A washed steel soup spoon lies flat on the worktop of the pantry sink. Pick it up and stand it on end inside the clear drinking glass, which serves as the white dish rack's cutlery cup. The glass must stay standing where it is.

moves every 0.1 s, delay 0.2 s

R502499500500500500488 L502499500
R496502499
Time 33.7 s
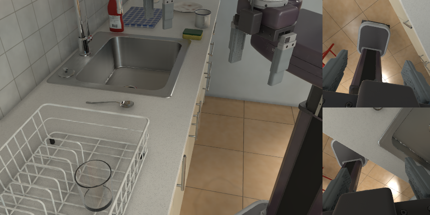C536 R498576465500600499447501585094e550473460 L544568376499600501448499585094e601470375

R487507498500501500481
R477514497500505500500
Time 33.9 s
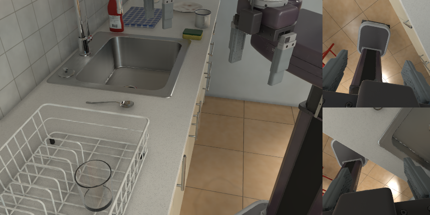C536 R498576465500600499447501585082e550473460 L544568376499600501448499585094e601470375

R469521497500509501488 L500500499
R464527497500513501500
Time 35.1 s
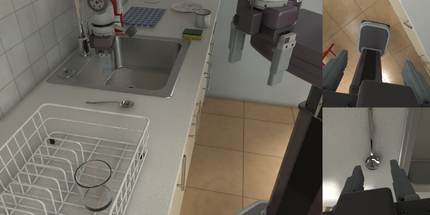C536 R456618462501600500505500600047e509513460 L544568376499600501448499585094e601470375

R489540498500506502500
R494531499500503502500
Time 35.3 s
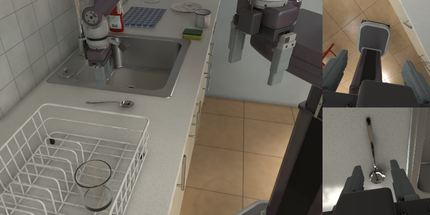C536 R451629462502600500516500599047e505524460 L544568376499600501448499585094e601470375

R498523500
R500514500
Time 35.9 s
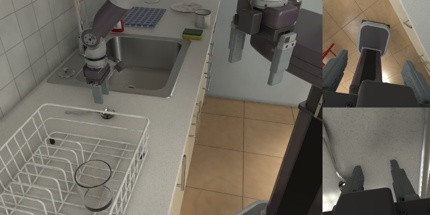C536 R448643462500600500520500598047e502541460 L544568376499600501448499585094e602470375

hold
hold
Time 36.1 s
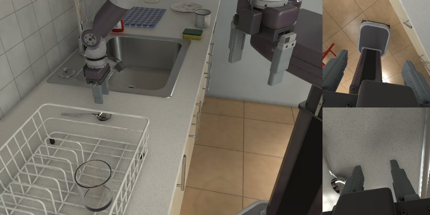C536 R448642462500600500520500598047e502541460 L544568376499600501448499585094e601470375

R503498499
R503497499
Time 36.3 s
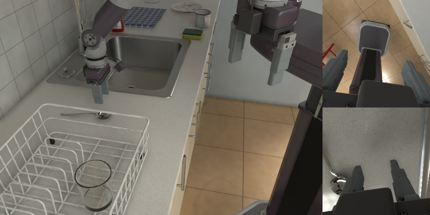C536 R448642462500600500520500598047e502541460 L544568376499600501448499585094e601470375

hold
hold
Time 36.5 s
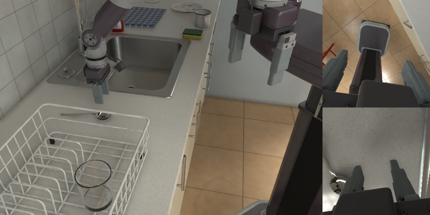C536 R448642461500600500520500598047e502541460 L544568376500600501448499585094e601470375

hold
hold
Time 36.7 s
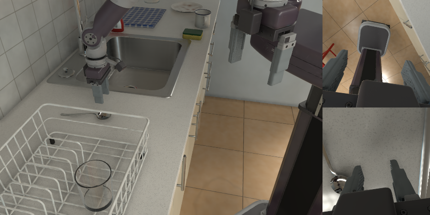C536 R448642461500600500520500598047e502540460 L544568376499600501448499585094e601470375

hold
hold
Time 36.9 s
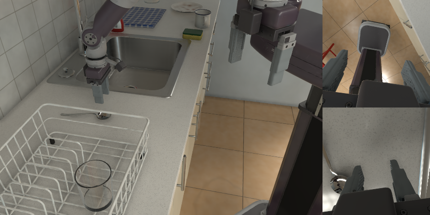C536 R448642461500600500520500598047e502540460 L544568376499600501448499585094e601470375

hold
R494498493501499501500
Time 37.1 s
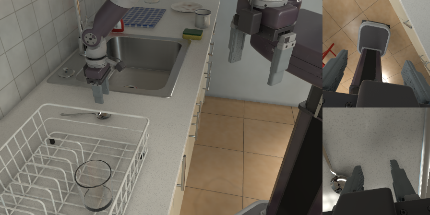C536 R448642461500600500520500598047e502540460 L544568376499600501448499585094e601470375

R486496484501499503500
R476492476501499507500
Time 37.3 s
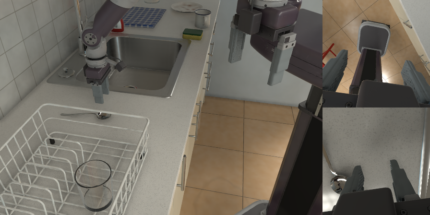C536 R448642461500600500520500598047e502540460 L544568376499600501448499585094e601470375

R471490471502498511500
R471492471502498513500
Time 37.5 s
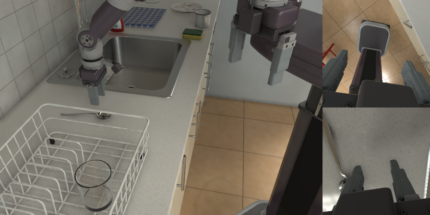C536 R444641457497600501519500598047e502542458 L544568376499600500448499585094e601470375

R475496475502498512500
R483503483501499509500
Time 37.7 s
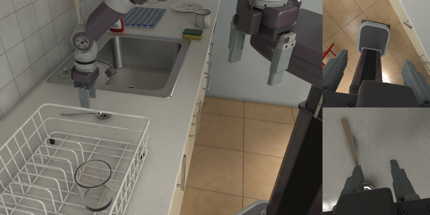C536 R437639451488599503517500599047e501543454 L544568376499600500448499585094e601470375

R491509491
R496508497500500502500
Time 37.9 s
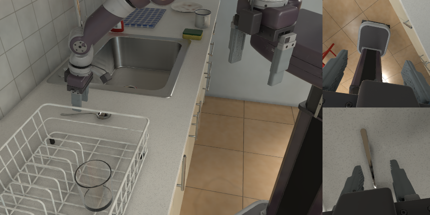C536 R432639446481598504516499599047e501545450 L544568376499600501448499585094e601470375

hold
hold
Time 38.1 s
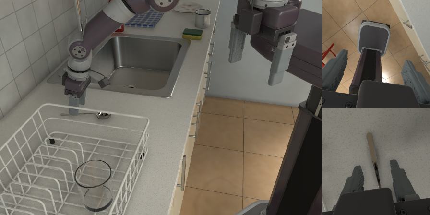C536 R430642444479598504516499599047e502549449 L544568376499600501448499585094e602470375

hold
R502499499
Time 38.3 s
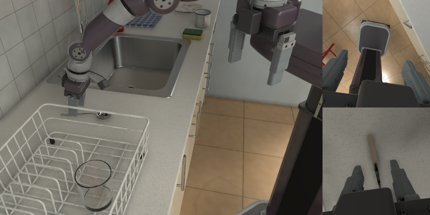C536 R430642445478598504516500599047e502551449 L544568376500600500448499585094e601470375

R502501500500499500500
R502503500
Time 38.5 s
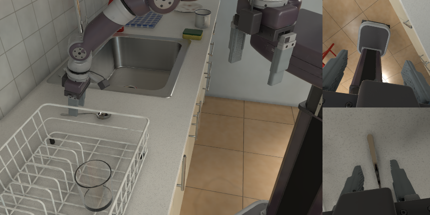C536 R430642444478598504516500599047e502550449 L544568376499600501448499585094e602470375

R502503500
R502503499500499501500
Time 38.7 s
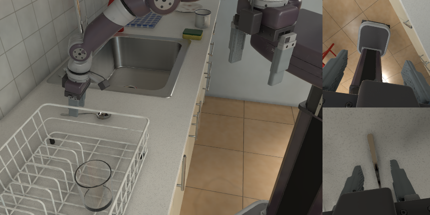C536 R430643444478598504515500599047e502551449 L544568376499600501448499585094e602470375

R502503499
R502502500
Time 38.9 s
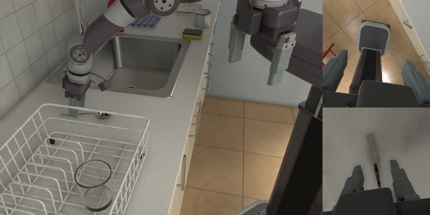C536 R430644444478598504515500599047e502552449 L544568376500600501448499585094e601470375

R502502500
R502503500
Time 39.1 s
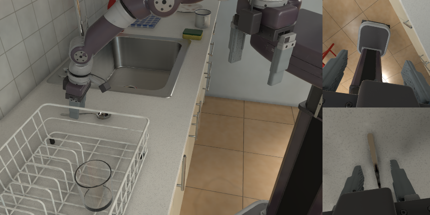C536 R430645444478597504514500599047e502552449 L544568376499600501448499585094e601470375

R501503499
R501503499
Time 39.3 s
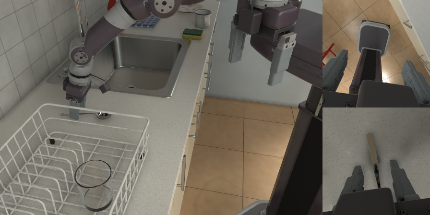C536 R430646444478597504514500599047e502553449 L544568376499600501448499585094e601470375

R502504500
R502503500
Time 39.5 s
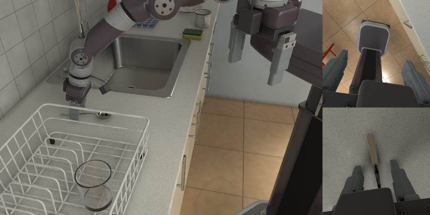C536 R430647444478597504514500599047e502555449 L544568376499600501448499585094e601470375

R502502500
R502498500
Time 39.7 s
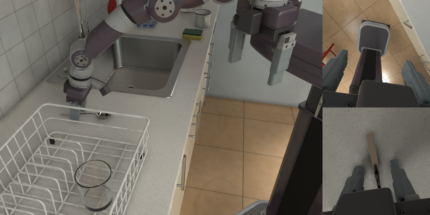C536 R430648444478597504514500599047e502556449 L544568376499600501448499585094e601470375

hold
hold
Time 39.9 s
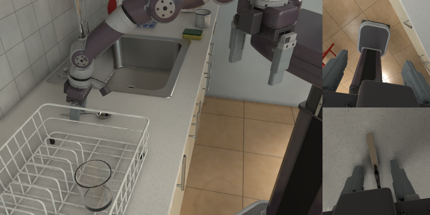C536 R430648444477597503514500599047e502557449 L544568376499600501448499585094e601470375

hold
hold
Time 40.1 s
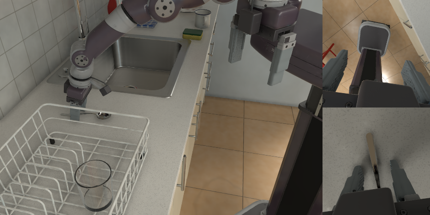C536 R430648444478597504514500599047e502556449 L544568376500600501448499585094e601470375

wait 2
R501498500499499500460
R501498500499499500460
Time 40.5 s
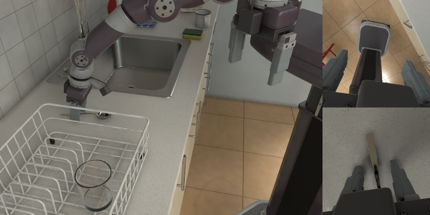C536 R430648444478597504514500599047e502556449 L544568376499600501448499585094e602470375

R502498500500500501460
hold
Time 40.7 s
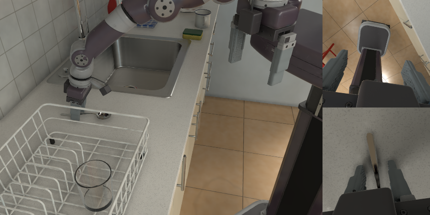C536 R430648444478597503514500599024e502556449 L544568376499600501448499585094e601470375

R502498499
R502493499
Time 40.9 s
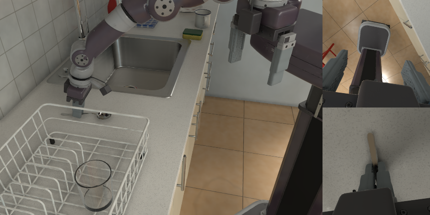C536 R430648444477597503514500599008e502555449 L544568376500600501448499585094e601470375

R502487500
R501482500
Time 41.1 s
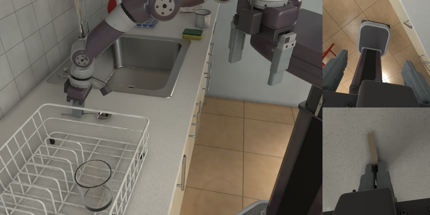C536 R430647444477597503514500599008e502555449 L544568376499600501448499585094e601470375

R502481500
R502486500
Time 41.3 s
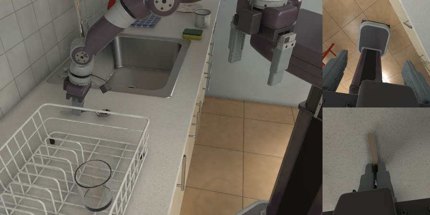C536 R430644444477597503514500599008e502552449 L544568376500600501448499585094e601470375

hold
hold
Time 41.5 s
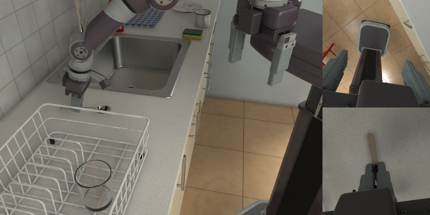C536 R430641444477597503514500599008e502548449 L544568376500600501448499585094e601470375

hold
R502488499
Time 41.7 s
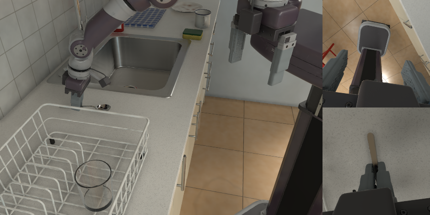C536 R430640444477597503514500599008e502547449 L544568376499600501448499585094e601470375

R502476498499498501500
R501464495497495504500
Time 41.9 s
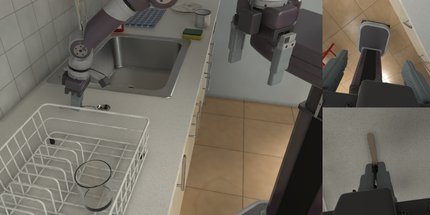C536 R430640444477597503514500599008e502547449 L544568376500600501448499585094e601470375

R501458493495492507500
R502456490494489509500
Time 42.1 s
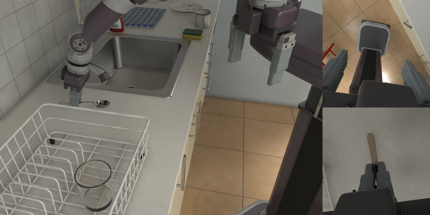C536 R430634444475597501512502599008e502542449 L544568376500600501448499585094e601470375

R502459488493487510500
R503461483493486511500
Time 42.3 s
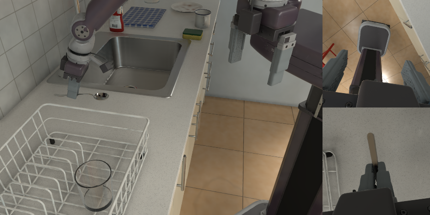C536 R430625442469595496505506600008e503532450 L544568376500600501448499585094e602470375

R505465478493486511500
R506467472493487512500
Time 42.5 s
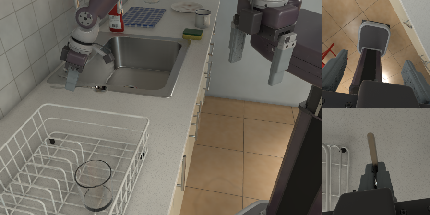C536 R430616439462592488494511599008e506523451 L544568376500600501448499585094e601470375

R508469466493487512500
R511472458493486511500
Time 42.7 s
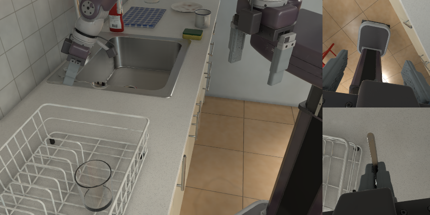C536 R431609434456587479483515597008e509516451 L544568376500600501448499585094e601470375

R512475453493486511500
R513478447492486511500
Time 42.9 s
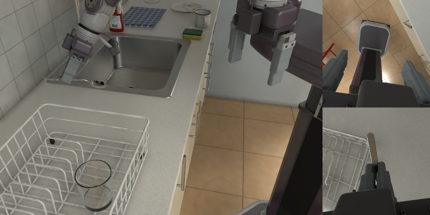C536 R432603426450582471473517595008e513513450 L544568376500600501448499585094e601470375

R514481446492486511500
R515484445492486512500
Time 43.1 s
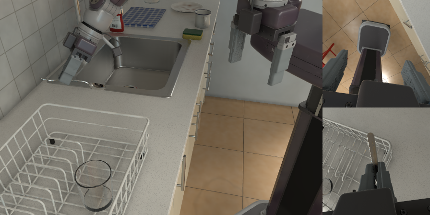C536 R434598416447576462462519590008e518512448 L544568376500600501448499585094e601470375

R516486445492486512500
R517488445492486512500
